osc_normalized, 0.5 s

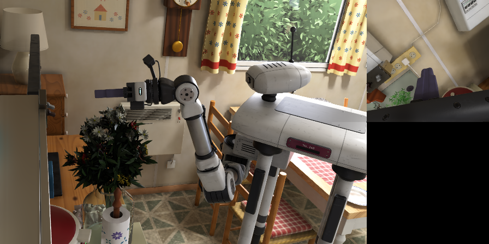R 490 575 1476, 85 52 -13, 45 -82 -35, 0. Camera -84 1347 1831, 36 -84 -40, -89 -44 12

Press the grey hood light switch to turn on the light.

[-0.225, 0.650, 0.059, -0.040, -0.359, 0.351, 1.00]
